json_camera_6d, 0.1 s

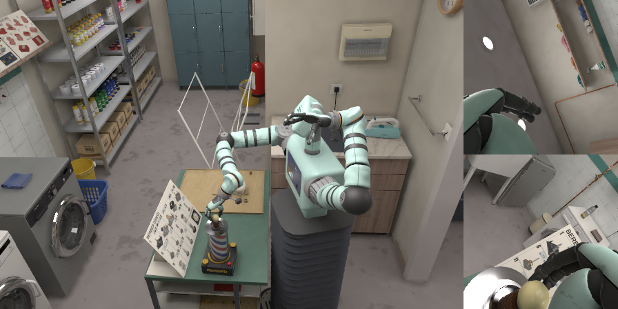R -73 284 1645, 6 82 57, -96 20 -20, 23, tips 7 22 104, 21 57 105, 6 57 105. L 215 -72 1186, -69 59 -41, 71 66 -24, 81, tips 13 10 103, 18 -89 104, 3 -90 105. Base. Camera 2340, -6 -82 -57
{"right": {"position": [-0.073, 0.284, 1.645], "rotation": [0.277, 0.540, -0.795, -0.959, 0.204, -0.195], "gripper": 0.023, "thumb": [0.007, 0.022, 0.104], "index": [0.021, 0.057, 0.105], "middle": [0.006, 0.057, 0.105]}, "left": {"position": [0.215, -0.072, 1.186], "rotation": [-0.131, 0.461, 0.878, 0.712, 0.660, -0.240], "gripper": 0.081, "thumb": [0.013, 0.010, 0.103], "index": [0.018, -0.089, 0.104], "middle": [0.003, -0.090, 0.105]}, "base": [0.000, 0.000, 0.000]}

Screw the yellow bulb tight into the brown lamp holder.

{"right": {"position": [-0.073, 0.283, 1.644], "rotation": [0.071, 0.571, -0.818, -0.996, 0.089, -0.024], "gripper": 0.007, "thumb": [0.015, 0.036, 0.101], "index": [0.019, 0.051, 0.104], "middle": [0.005, 0.050, 0.102]}, "left": {"position": [0.214, -0.073, 1.186], "rotation": [-0.131, 0.462, 0.877, 0.711, 0.660, -0.242], "gripper": 0.081, "thumb": [0.013, 0.010, 0.103], "index": [0.018, -0.089, 0.104], "middle": [0.003, -0.090, 0.105]}, "base": [0.000, 0.000, 0.000]}
